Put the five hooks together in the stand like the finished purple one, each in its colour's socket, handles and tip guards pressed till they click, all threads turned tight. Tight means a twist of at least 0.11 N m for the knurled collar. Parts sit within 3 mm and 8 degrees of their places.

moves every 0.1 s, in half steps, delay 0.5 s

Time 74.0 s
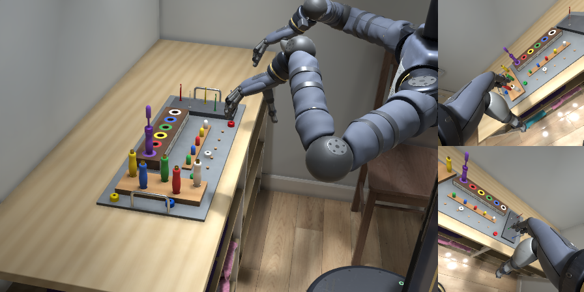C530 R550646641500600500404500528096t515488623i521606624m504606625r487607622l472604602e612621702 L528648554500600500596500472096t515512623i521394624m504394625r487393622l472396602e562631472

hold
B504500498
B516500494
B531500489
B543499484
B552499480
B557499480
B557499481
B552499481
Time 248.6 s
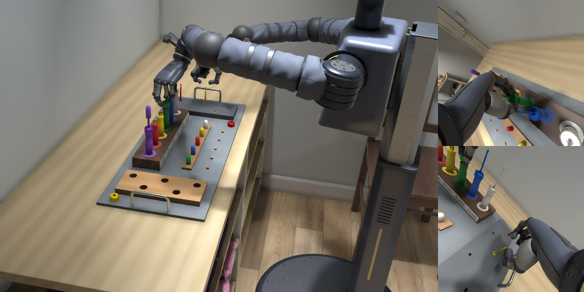C530 R495685686488599499401488490013t517527606i518566608m506544574r490540566l479539559e598640723 L466674625502600497583500556017t516469624i523437625m506438625r490460562l479461556e498607560

L497500500502590499500e506496444
L496500501502582499500t499485496r500499499l500499498
L496500501503572500500
L496500501502566499500
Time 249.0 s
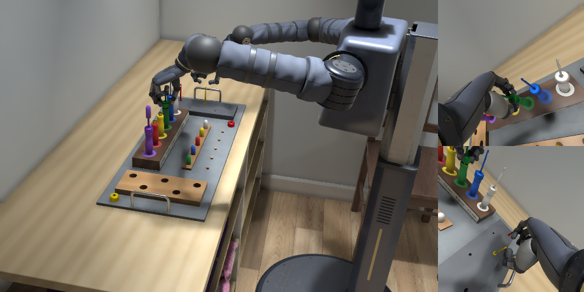C530 R495685686488599499401488490013t517527606i518566608m506544574r490540566l479539559e598640723 L465675624499600496596500473017t516469624i523437625m506438625r490460559l479460554e496606539

L496500501502566499500t499487496i500507498m500505498r500499499
L495500503502566499500t499486495e494556499
L498500504500568500500t499485495r499499499e493576510
L500500503500570500500e494582526
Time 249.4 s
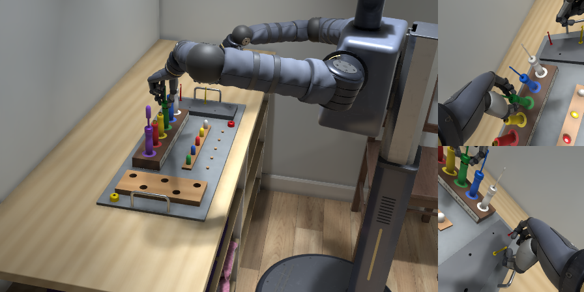C530 R495685686488599499401488490013t517527606i518566608m506544574r490540566l479539559e598640723 L465675624497600497559499419017t516469624i523437625m506438625r490459557l478459552e497607529

L497500502500580500500e496580552
L498500501500596500500
L501502502500606500500
L503502500500612500500
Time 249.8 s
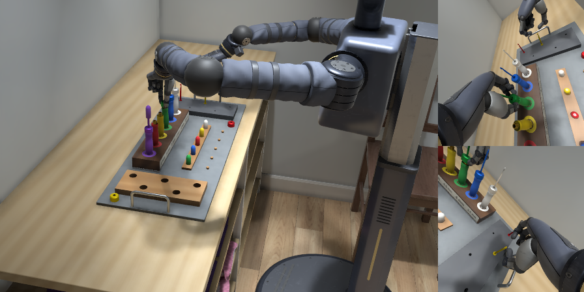C530 R495685686488599499401488490013t517527606i518566608m506544574r490540566l479539559e598641723 L464675625496600499513500401017t515469624i524437625m506438625r490458556l478459551e496619529

L504500499500586500500
L504498499498540501500
hold
Lt500488497
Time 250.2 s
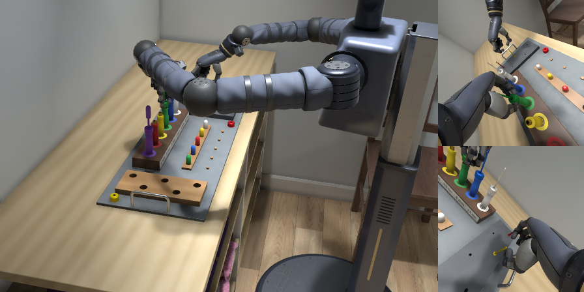C530 R495685686488599499401488490013t517527606i518566608m506544574r490540566l479539559e598640723 L464675625497600502450500413017t515469624i524437625m506437625r489458556l478458551e496630544

Lt500491497i498506498m500504498
hold
L500500500500498500500t500493498i499504499m500503499e498492497
L502498499500490500500t500498500i500501500m500501500
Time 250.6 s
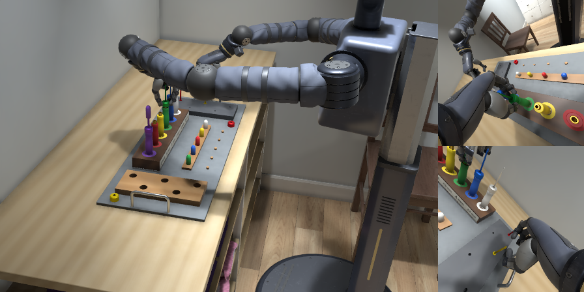C530 R495685686488599499401488490013t517527606i518566608m506544574r490540566l479539559e598640723 L465675625498600504415500447017t514469624i524437625m506437625r489458556l478458551e497628558

L502496496500474500500t500501500i501499500m500499500
L503498498500438500500t500501500i501498500m500498500
L503500498500406500500t501502500i501496500m500497500
L505500497500400500500i500497500e502494390
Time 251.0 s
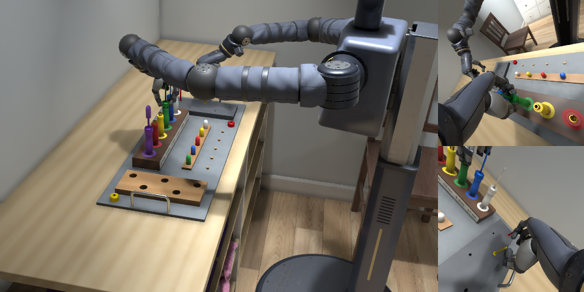C530 R495685686488599499401488490013t517527606i518566608m506544574r490540566l479539559e598640723 L465675625498600503415500447017t514469624i524437625m506437625r489458556l478458551e497628558

L504498499500406500500m500498500e506472412
L502498503503412500500t500501500
L502500506503420500500
L502500503500424500500r500502502l500501501
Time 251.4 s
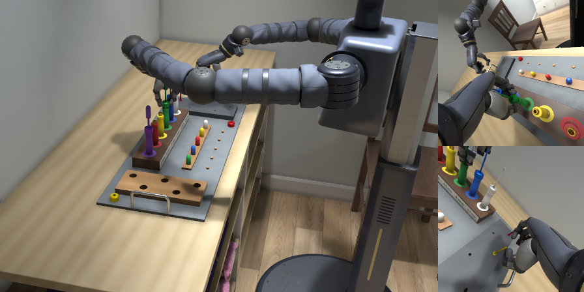C530 R495685686488599499401488490013t517527606i518566608m506544574r490540566l479539559e598640723 L465675625497600501437499422021t514471624i525435625m506435625r489458556l478458551e496630542

L501498502500424500500r500502506l501502506e501452494
L500498503500426500500i499500500r500500505l500501504
L501500504500428500500r500500503l500501503
L501500504500424500500r500500502l500500502
